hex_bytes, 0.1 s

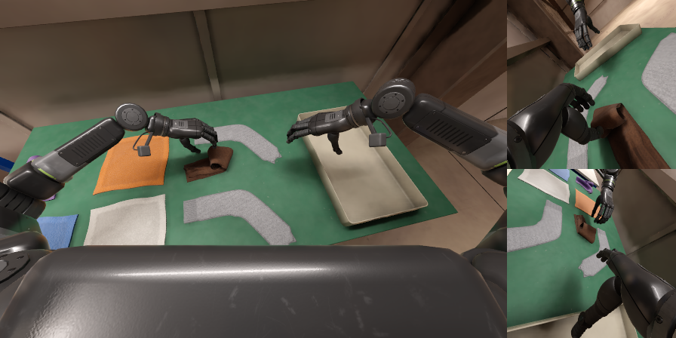R 187 434 317, -1 100 0, -96 -1 29, 96, tips 15 -30 112, 21 125 112, 4 125 113, -13 125 110, -29 118 91. L -169 485 353, 25 97 6, -94 26 -24, 46, tips 15 -16 124, 21 -77 125, 4 -77 125, -13 -77 122, -27 -79 110. Base. Head 0 60. Camera 1407, 0 88 48, 100 0 0

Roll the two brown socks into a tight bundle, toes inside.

8298D980F8007FF8C80007FE84781A80079884A7F37B28318007D581880C7D781F7E78AD79A7F57FF801843800800800800800800800800800800800800800800800800800800800800
